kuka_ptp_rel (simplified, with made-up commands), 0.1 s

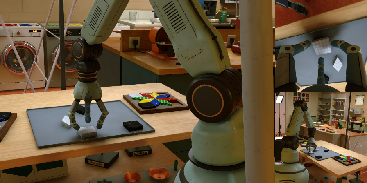R joints 29 18 118 8 36 -21, 347 -201 894, -1 1 -100, 97 -24 -1, 63, tips 0 -40 146, 35 20 146, -34 19 146. Torso joints 244. Base. Camera 82 788 1314, 10 -95 -29, -99 -11 4

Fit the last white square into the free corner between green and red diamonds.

PTP_REL {A1 -0.08, A2 0.32, A3 0.20, A4 0.08, A5 -0.53, A6 -0.03}
GRIP(63.3)
